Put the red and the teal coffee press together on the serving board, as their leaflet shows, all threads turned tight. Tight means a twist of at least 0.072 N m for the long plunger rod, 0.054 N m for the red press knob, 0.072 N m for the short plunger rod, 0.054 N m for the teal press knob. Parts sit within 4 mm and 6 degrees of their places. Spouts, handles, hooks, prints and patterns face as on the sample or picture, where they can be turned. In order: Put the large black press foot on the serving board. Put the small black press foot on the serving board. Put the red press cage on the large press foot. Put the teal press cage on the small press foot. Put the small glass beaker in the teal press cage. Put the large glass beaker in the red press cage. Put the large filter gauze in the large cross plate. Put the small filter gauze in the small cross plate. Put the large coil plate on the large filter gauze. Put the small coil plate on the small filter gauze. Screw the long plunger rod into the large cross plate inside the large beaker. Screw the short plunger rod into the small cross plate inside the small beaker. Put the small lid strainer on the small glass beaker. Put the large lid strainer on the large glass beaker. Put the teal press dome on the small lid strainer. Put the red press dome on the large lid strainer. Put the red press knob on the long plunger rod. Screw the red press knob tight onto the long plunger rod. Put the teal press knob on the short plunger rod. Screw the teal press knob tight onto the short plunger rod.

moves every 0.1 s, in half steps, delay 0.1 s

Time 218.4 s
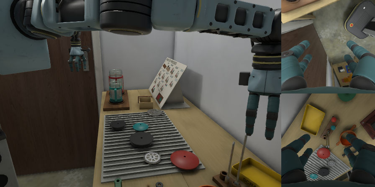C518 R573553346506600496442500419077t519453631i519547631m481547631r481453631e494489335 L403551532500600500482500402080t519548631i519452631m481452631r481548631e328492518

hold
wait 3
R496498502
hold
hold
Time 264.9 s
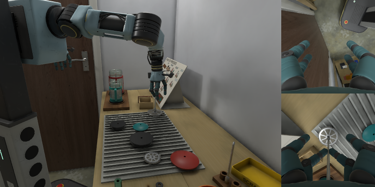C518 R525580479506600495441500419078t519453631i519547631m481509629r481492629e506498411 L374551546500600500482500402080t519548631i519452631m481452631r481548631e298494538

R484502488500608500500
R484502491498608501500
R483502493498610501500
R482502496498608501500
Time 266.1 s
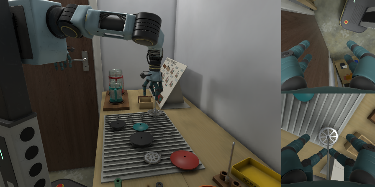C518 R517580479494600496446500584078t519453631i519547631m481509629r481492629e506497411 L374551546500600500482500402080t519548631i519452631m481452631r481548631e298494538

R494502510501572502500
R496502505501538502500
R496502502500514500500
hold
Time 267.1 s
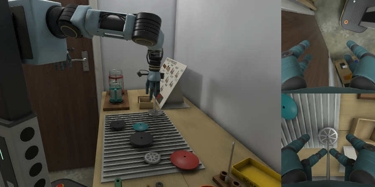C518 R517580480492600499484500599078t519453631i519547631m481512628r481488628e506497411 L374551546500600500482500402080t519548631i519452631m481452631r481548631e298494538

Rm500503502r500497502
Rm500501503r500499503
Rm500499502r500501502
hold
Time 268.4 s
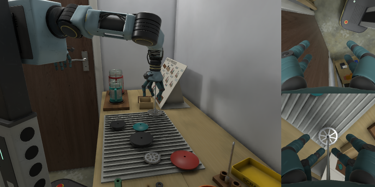C518 R519580477496600494415500553078t519453631i519547631m481516631r481484631e506497411 L374551546500600500482500402080t519548631i519452631m481452631r481548631e298494538

R519502497500358500500
R519502501500358500500
R519502506499358498500
R515502510499358498500
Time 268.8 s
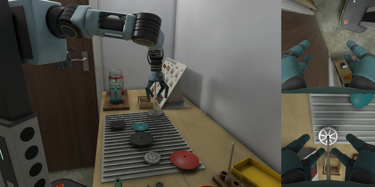C518 R523580477502600493404500472078t519453631i519547631m481516631r481484631e506498411 L374551546500600500482500402080t519548631i519452631m481452631r481548631e298494538

R514502513499356498500
R509502516500356500500
R505502518502358499500
R501502520502358499500
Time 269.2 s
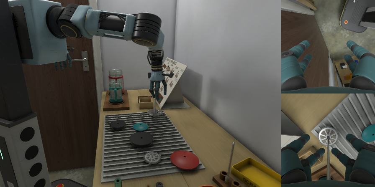C518 R525580479507600496458500409078t519453631i519547631m481516631r481484631e506498411 L374551546500600500482500402080t519548631i519452631m481452631r481548631e298494538

R497502520501358497500
R493502517501358497500
R489502517502358499500
R484502513500358500500
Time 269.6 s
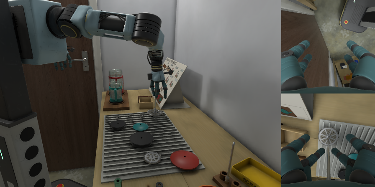C518 R525580483507600503540500408078t519453631i519547631m481515631r481484631e506498411 L374551546500600500482500402080t519548631i519452631m481452631r481548631e298494538

R482502512500356500500e502496504
R479502507500356500500
R480502504502358499500
R478502498503358501500
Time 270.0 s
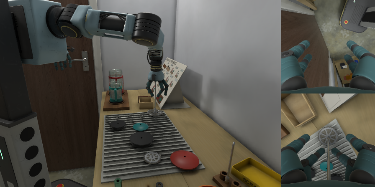C518 R522580485502600507595500469078t519453631i519547631m481515631r481484631e506497411 L374551546500600500482500402080t519548631i519452631m481452631r481548631e298494538

R479502495501358502500
R479502491500358500500
R483502489500366500500
R487502489501404502500
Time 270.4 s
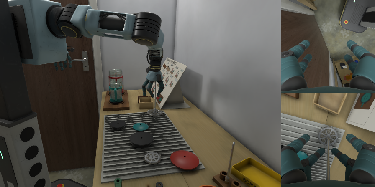C518 R519580485496600507586500551078t519453631i519547631m481515631r481484631e506497411 L374551546500600500482500402080t519548631i519452631m481452631r481548631e298494538

R492502493501448502500
hold
hold
hold
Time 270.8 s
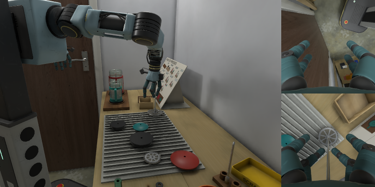C518 R517580484494600505558500582078t519453631i519547631m481515631r481484631e506497411 L374551546500600500482500402080t519548631i519452631m481452631r481548631e298494538

hold
Rm500485494r500515494
hold
Rm500486494r500514494
Rm500486493r500514493
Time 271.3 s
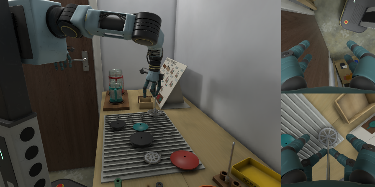C518 R517580484494600505557500582078t519453631i519547631m481509628r481491628e506497411 L374551546500600500482500402080t519548631i519452631m481452631r481548631e298494538

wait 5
R502502504500536500500
R506502506500572500500
R511502508500598500500
R513502507500606500500
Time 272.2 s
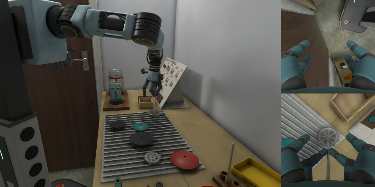C518 R518580484495600506571500571078t519453631i519547631m481508628r481492628e506497411 L374551546500600500482500402080t519548631i519452631m481452631r481548631e298494538

R514502504500608500500
R515502503500608500500
R513502500500610500500
R514502497502610499500
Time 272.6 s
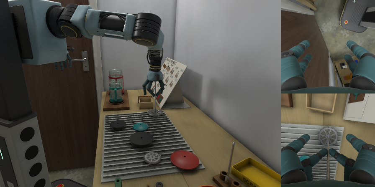C518 R521580486499600508599500515078t519453631i519547631m481508628r481492628e506498411 L374551546500600500482500402080t519548631i519452631m481452631r481548631e298494538

R513502495502608499500
R514502492502608499500
R512502489500608500500
R509502488500610500500
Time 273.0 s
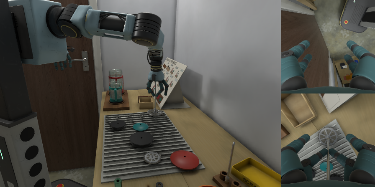C518 R523580485504600507588500452078t519453631i519547631m481508628r481492628e506498411 L374551546500600500482500402080t519548631i519452631m481452631r481548631e298494538

R509502486500610500500
R506502486500608500500
R502502483500608500500
R499502482500608500500
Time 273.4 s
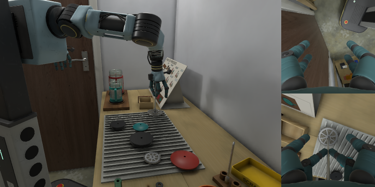C518 R525580483507600503541500409078t519453631i519547631m481508628r481492628e506498411 L374551546500600500482500402080t519548631i519452631m481452631r481548631e298494538

R498502483500610500500
R495502482499610498500e502496504
R493502483499608498500
R491502484499608498500
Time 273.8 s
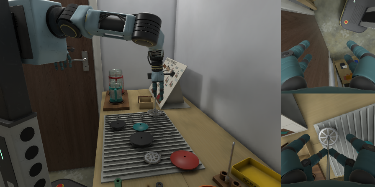C518 R526580480507600498477500403078t519453631i519547631m481508628r481492628e506498411 L374551546500600500482500402080t519548631i519452631m481452631r481548631e298494538

R488502486500608500500
R486502487500610500500
R485502490500610500500
R483502493500608500500
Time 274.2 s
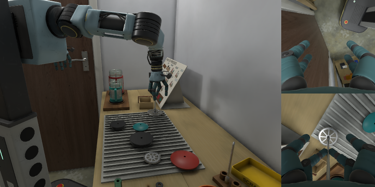C518 R524580477505600494423500436078t519453631i519547631m481508628r481492628e506497411 L374551546500600500482500402080t519548631i519452631m481452631r481548631e298493538

R482502496500608500500
R482502496500608500500
R481502499498608501500
R482502501498610501500
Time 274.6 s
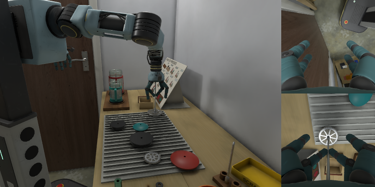C518 R521580477501600492400500495078t519453631i519547631m481508628r481492628e506497411 L374551546500600500482500402080t519548631i519452631m481452631r481548631e298493538

R482502505500610500500
R483502507500610500500
R487502509500608500500
R488502511500608500500
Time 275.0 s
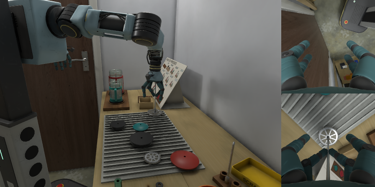C518 R519580477496600494418500557078t519453631i519547631m481508628r481492628e506498411 L374551546500600500482500402080t519548631i519452631m481452631r481548631e298493538

R491502512500608500500
R491502514501602502500
R496502509501572502500
R497502504501540502500
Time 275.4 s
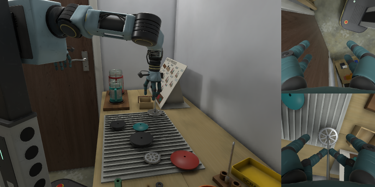C518 R517580480493600497467500595078t519453631i519547631m481508628r481492628e506498411 L374551546500600500482500402080t519548631i519452631m481452631r481548631e298493538

hold
hold
hold
hold
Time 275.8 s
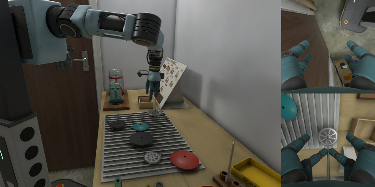C518 R517580480492600499484500599078t519453631i519547631m481508628r481492628e506498411 L374551546500600500482500402080t519548631i519452631m481452631r481548631e298493538

R499490498
R497478499
R497456506
R496436514500498500500
R493418529499496498500
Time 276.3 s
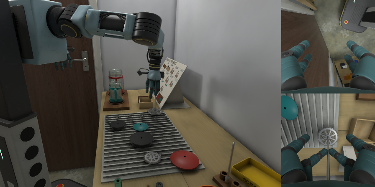C518 R517577481492600499484500599078t519453631i519547631m481508628r481492628e506497410 L374551546500600500482500402080t519548631i519452631m481452631r481548631e298493538

R488412545500492500500
R483410570500488500500e511512553
R479416588500486500500
R473424605500484500500
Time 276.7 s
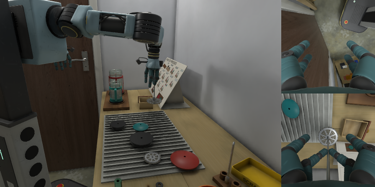C518 R515563488492600499480500598078t519453631i519547631m481508628r481492628e506497414 L374551546500600500482500402080t519548631i519452631m481452631r481548631e298493538

R466434614500484500500
R460440619500482500500
R452444619501482497500
R444444616501480497500
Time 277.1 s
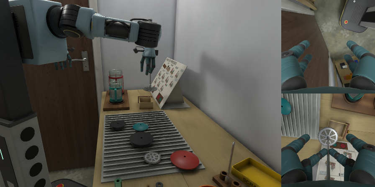C518 R510551507491600497471500596078t519453631i519547631m481508628r481492628e507501432 L374551546500600500482500402080t519548631i519452631m481452631r481548631e298493538

R437444611502480499500
R430444606502480499500
R422444601502480499500
R415446596502480499500
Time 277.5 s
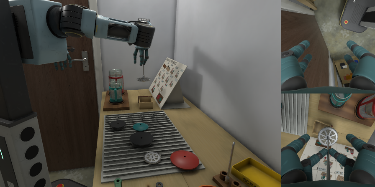C518 R500541527492600496460500591078t519453631i519547631m481508628r481492628e502501454 L374551546500600500482500402080t519548631i519452631m481452631r481548631e298493538

R408446590502480499500
R400450583502480499500
R394454577502482499500
R388460571502482499500
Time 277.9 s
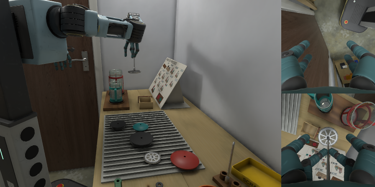C518 R485532544493600495449501586078t519453631i519547631m481508628r481492628e492496472 L374551546500600500482500402080t519548631i519452631m481452631r481548631e298493538

R387468565503484501500
R393484555503486501500
R406498546503488501500
R426508535502490499500
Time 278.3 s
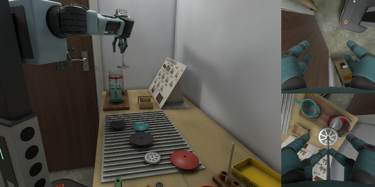C518 R466527556493600495440500580078t519453631i519547631m481508628r481492628e479491485 L374552546500600500482500402080t519548631i519452631m481452631r481548631e298493538

R444514523
R465518512
R482518505
R495514498501500502500
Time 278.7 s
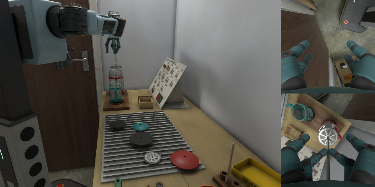C518 R455529562494600494437500578078t519453631i519547631m481508628r481492628e470490490 L374552546500600500482500402080t519548631i519452631m481452631r481548631e298493538

hold
hold
hold
hold
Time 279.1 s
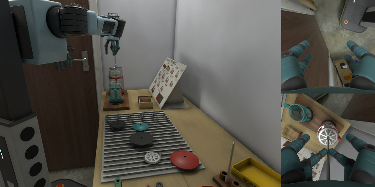C518 R454531562493600495437500578078t519453631i519547631m481508628r481492628e469491490 L374552546500600500482500402080t519548631i519452631m481452631r481548631e298493538

hold
hold
R503498494
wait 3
R499502494
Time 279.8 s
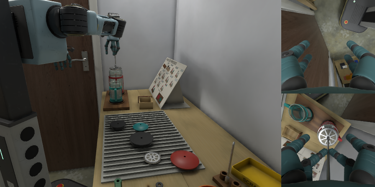C518 R454531562493600495437500578078t519453631i519547631m481508628r481492628e470491490 L374552546500600500482500402080t519548631i519452631m481452631r481548631e298493538

R497506495499500498500
R497508495
R497508495
R498512496
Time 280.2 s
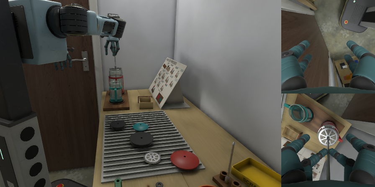C518 R454532562494600494437501578078t519453631i519547631m481508628r481492628e470492490 L374552546500600500482500402080t519548631i519452631m481452631r481548631e298493538

R500514496
hold
hold
hold
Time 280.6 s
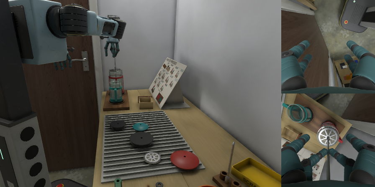C518 R453534562494600494437501578078t519453631i519547631m481508628r481492628e470493490 L374552546500600500482500402080t519548631i519452631m481452631r481548631e298493538

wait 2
R501500497
R501504497
R501508497
R500514496
R500520496
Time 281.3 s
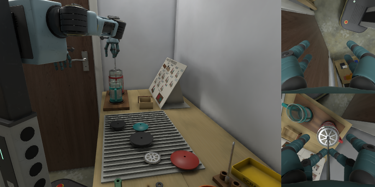C518 R454535562494600494437501578078t519453631i519547631m481508628r481492628e470493490 L374551546500600500482500402080t519548631i519452631m481452631r481548631e298493538

R501532497
R501542497
R501550497
R501554497
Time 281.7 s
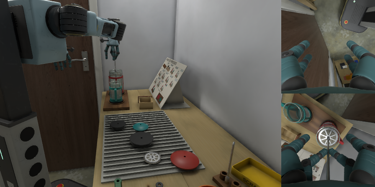C518 R453540561494600495437501578078t519453631i519547631m481508628r481492628e470495490 L374551546500600500482500402080t519548631i519452631m481452631r481548631e298493538

R501554497
R501554497
R501554497
R501554497
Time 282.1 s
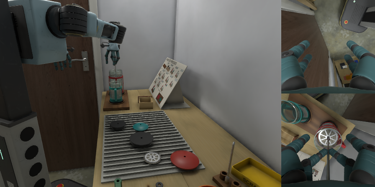C518 R453549562494600495437500578078t519453631i519547631m481508628r481492628e470499489 L374551546500600500482500402080t519548631i519452631m481452631r481548631e298493538

R501554497
R501552497
R500552496
R500554496
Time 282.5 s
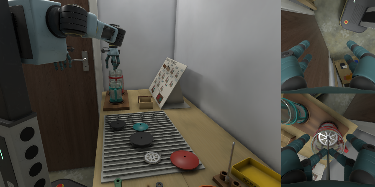C518 R453557562494600494437501578078t519453631i519547631m481508628r481492628e469502489 L374551546500600500482500402080t519548631i519452631m481452631r481548631e298493538

R501554497
R501552497
R501536497
R500522496
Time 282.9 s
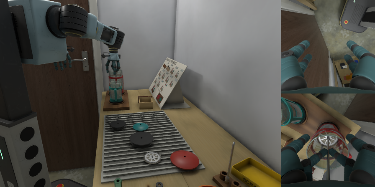C518 R454565562494600494437501578078t519453631i519547631m481508628r481492628e468506489 L374551546500600500482500402080t519548631i519452631m481452631r481548631e298493538

hold
hold
hold
Rm500504499r500496499
Rm500506499r500494499
